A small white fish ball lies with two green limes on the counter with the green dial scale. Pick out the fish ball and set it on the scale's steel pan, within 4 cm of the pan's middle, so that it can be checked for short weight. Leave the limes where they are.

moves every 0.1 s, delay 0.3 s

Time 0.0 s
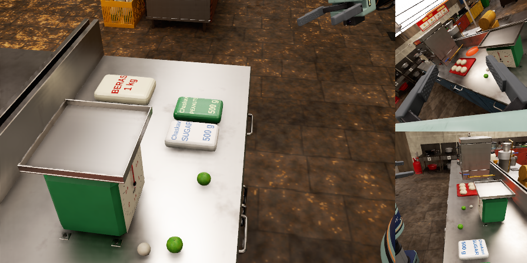C539 R562581440420512441448536577080e646515411

hold
R495505496501501500500
R488514489502502499500
R477525480504503498500
R468535473506504496500
R461543468508506495500
R458548465510507494500
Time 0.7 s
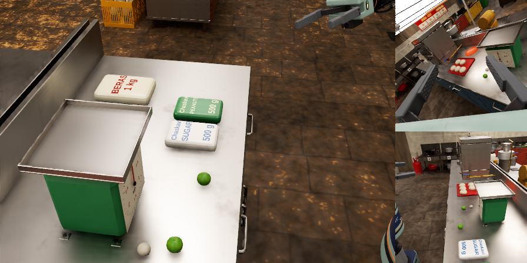C539 R558584437419513443450535579080e645516411

R456550463511508493500
R456551463511508492500
R455551463512509491500
R456552463512509490500
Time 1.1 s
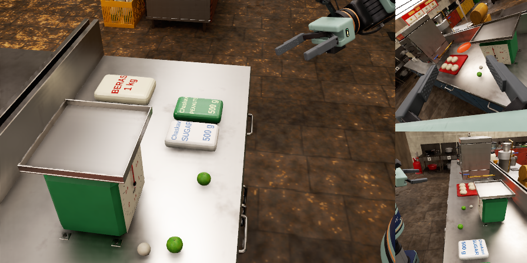C539 R545598427417523449457530585080e640516411

R456552463512509490500
R457552463512509489500
R457552463512509488500
R457553464511509488500
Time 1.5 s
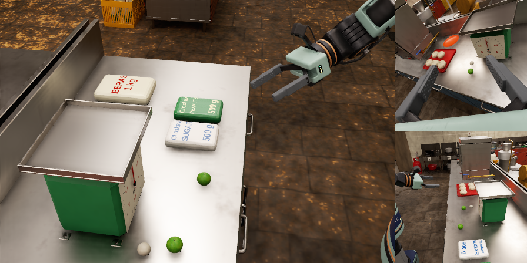C539 R531614416415536461467523592080e633518411

R458553463511509487500
R458554464510509487490
R459554463510508487500
R459555464509507487479
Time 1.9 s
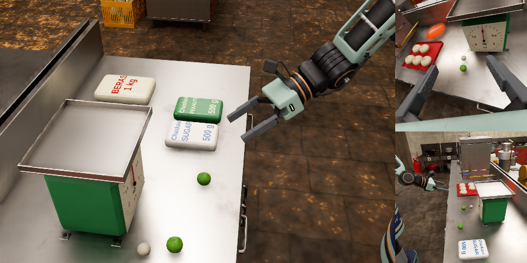C539 R517631405418550474478515596080e619522412

R460553466508507487500
R462551469507506488500
R463549471506506489500
R462551473506505490500
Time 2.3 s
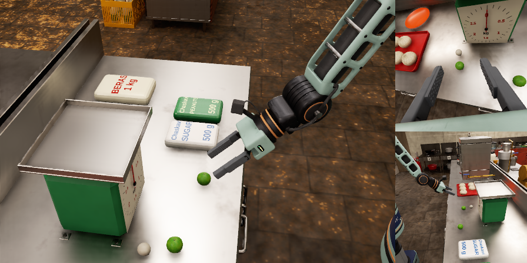C539 R504648394424563485488508599059e600530405

R460553474505505490500
R459554476505505491500e453546436
R460551480504504493500e458548443
R463546486503503495500e465547454
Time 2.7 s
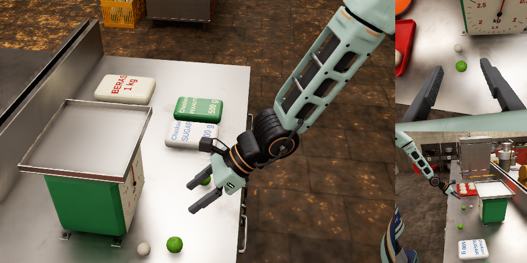C539 R492664385432573493494503600059e584540389

R467538490e472542467
R474529495e479534477
R481520497
R489512499
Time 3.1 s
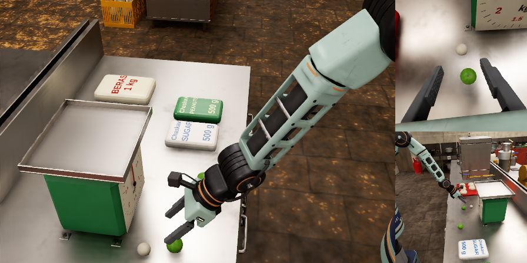C539 R481680380437578498497501600059e572554375

hold
hold
hold
hold
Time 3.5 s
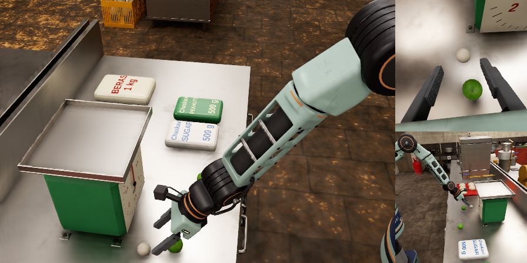C539 R476685379437578498498500600059e568561372

R494507500
R488516501e490519495
R482525501e485530492
R478529502500500500487e484534493
R480526501e485532497
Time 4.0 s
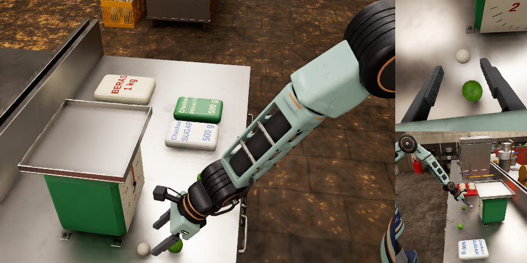C539 R475686379437578498498500600059e566563371

R483521501e489525499
R489514500e492517501
R493508500e496510500
Re498505501
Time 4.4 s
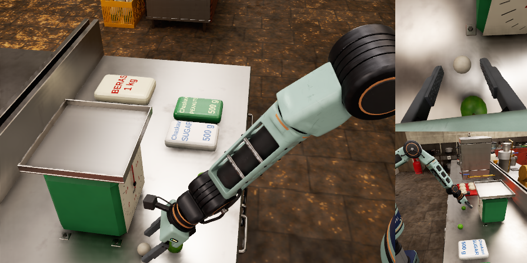C539 R468694380437578498498500600051e562573370

hold
hold
R500499500500500500460
R500499500500500500460
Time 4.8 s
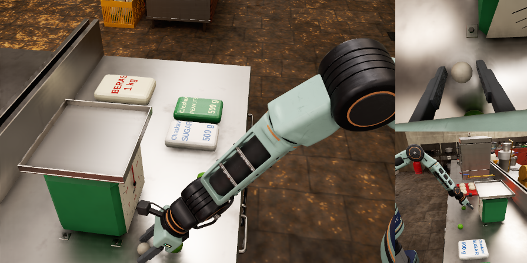C539 R466697380437578498498500600046e561575370

R500499500500500500460
R500500500500500500460
R500500500500500500490
R501500500500500500490
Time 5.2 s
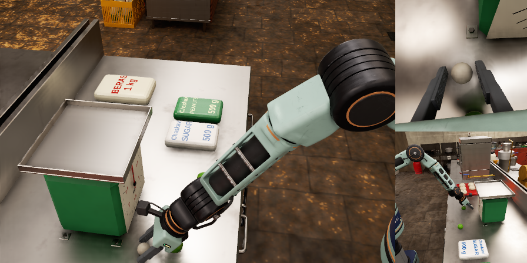C539 R466697380437578498498500600030e561575370

R501499500500500500490
R501499500500500500490
hold
hold
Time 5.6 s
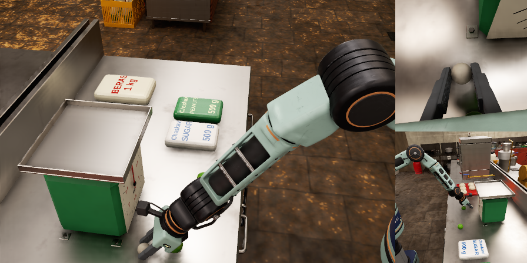C539 R466698380437578498498500600029e561575370

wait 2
R502492500
R504484500500501501500
R509470500
R515460500500501502500
R520449501500501503500
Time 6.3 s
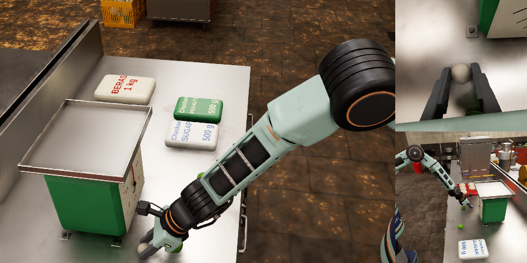C539 R466697380437578498498500600029e561574370

R523443502500502503500
R520448502
R516459503
R509476502
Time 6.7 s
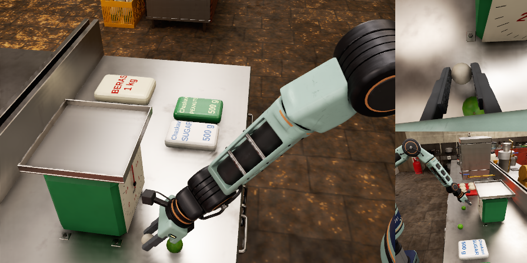C539 R471684380435576499499500600029e568562367

R505488501
hold
R501498500500500501500
hold
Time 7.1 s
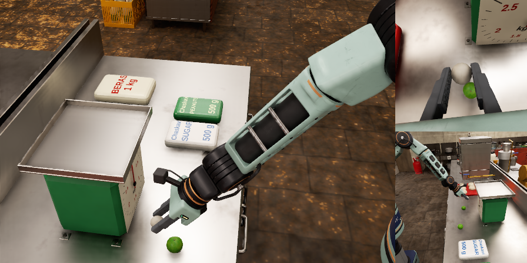C539 R475672380434575500500500600029e574553368

R500499500
hold
hold
hold
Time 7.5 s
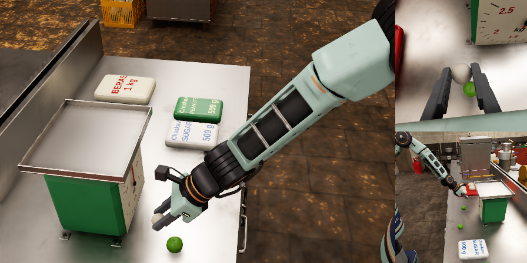C539 R476671380434575500500500600029e574553367

hold
R500499500
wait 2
R502487503500500501500
R504473506500501502500
R506456510500502503500
R506445514500503504500
R503438517500503506500
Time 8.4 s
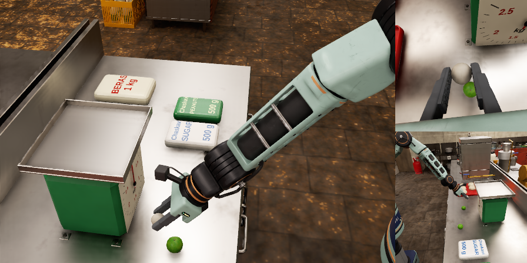C539 R476670381433574500500500600029e575551368

R500434520500504507500
R494434523500504507500
R487435526501504508500
R478440530501504508500
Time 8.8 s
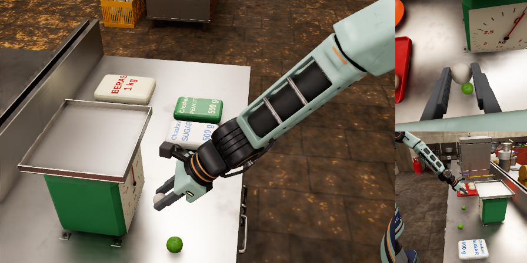C539 R477653385430571502503500600029e584540371

R469447532501505508500
R458458535501505508500
R450470536501504508500
R444486536501504508500
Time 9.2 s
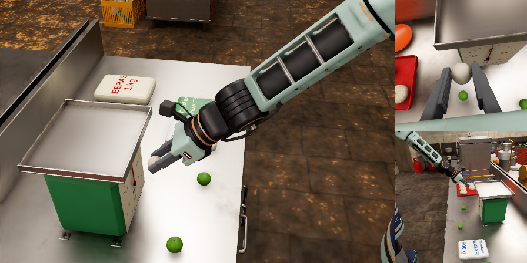C539 R473633393424565506508500600029e590534378

R442499535501503507500
R444511531500503506500
R449520528
R458525523500502503500
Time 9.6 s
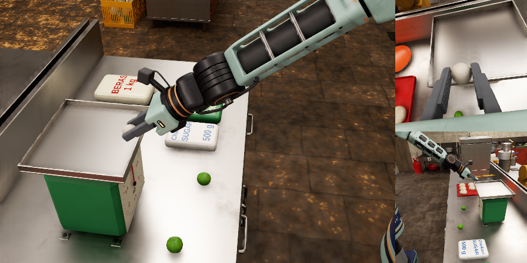C539 R457625404420559510512500599029e583540386

R468526517
R478524510
R486520505
R493515503
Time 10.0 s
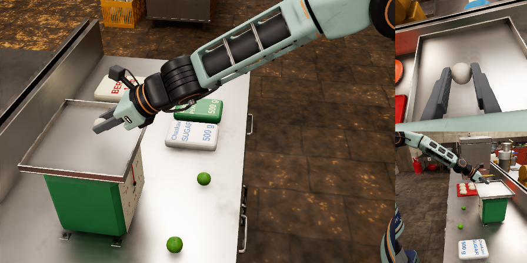C539 R442630413418556512515500599029e573553393

R497510501
R499506500
hold
hold
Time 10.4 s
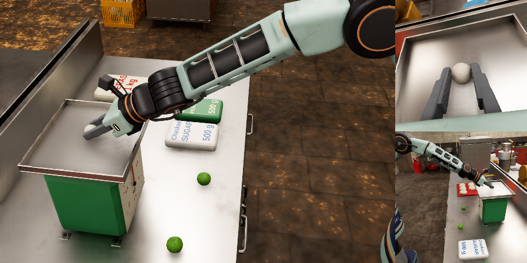C539 R437637415417555513515500599029e569559393

hold
hold
hold
hold
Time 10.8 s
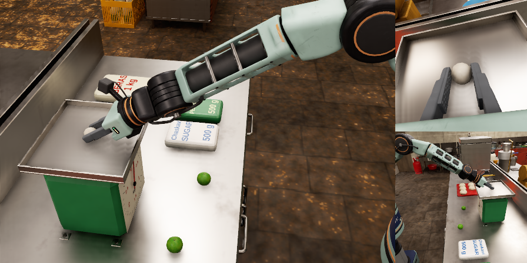C539 R437638415417555513515500599029e569559393

R501501501
hold
hold
hold
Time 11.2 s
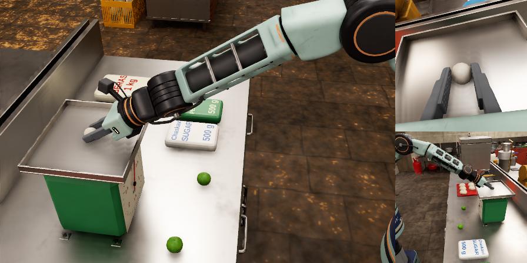C539 R437638415417555513515500599029e569559393

hold
hold
hold
R500500500
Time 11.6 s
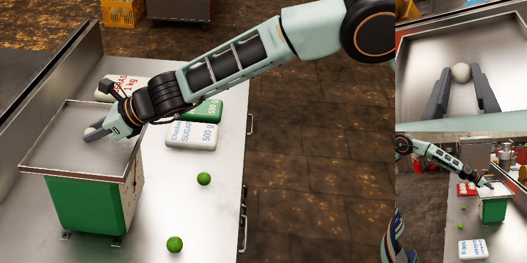C539 R437638415417555512515500599029e569559393

R500500500500500500517
hold
hold
hold
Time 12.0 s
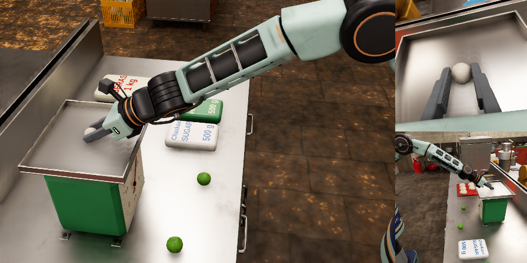C539 R437638415417555513515500599029e569559393

hold
hold
R501498500
R504494500
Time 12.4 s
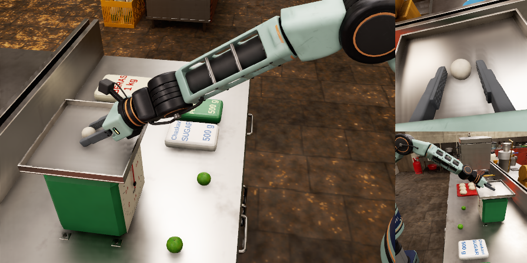C539 R437638415417555513515500599046e568559393

R509487499500500500534
R517477497
R526467496
R537460494
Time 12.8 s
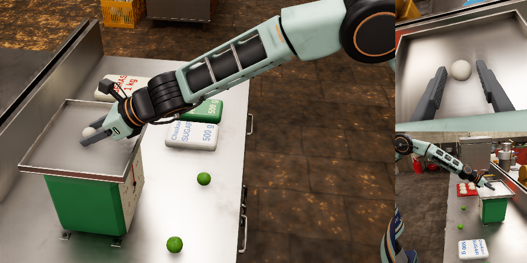C539 R438637415417555513515500599046e569558392

R545456493
R545459493
R540466494
R527478496
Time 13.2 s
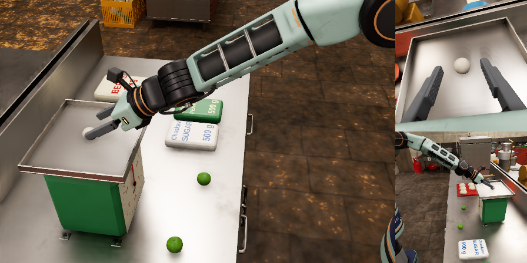C539 R446628414417555513515500599079e578546389

hold
R506495499
hold
hold
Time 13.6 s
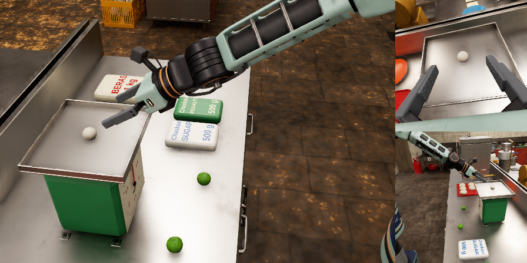C539 R457617412417554513515500599080e587537387

hold
hold
hold
hold
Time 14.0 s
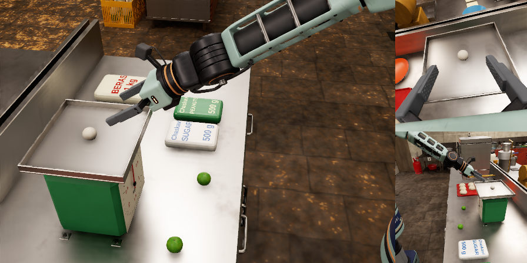C539 R458617412417555513515500599080e588536387

R500499500
hold
hold
hold
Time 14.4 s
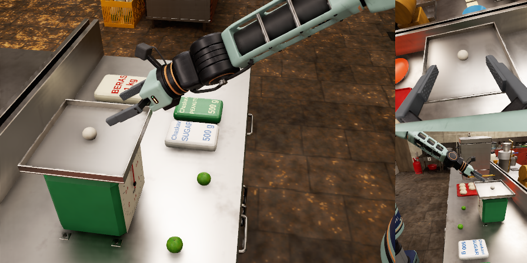C539 R458617412417555513515500599080e588536387

hold
hold
hold
hold
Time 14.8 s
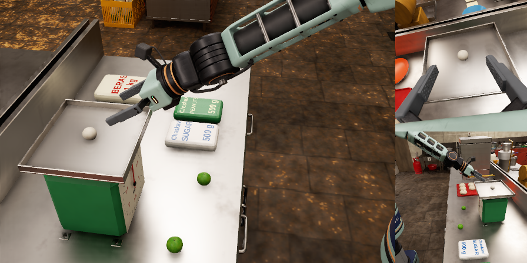C539 R458617412417555513515500599080e588536387

done
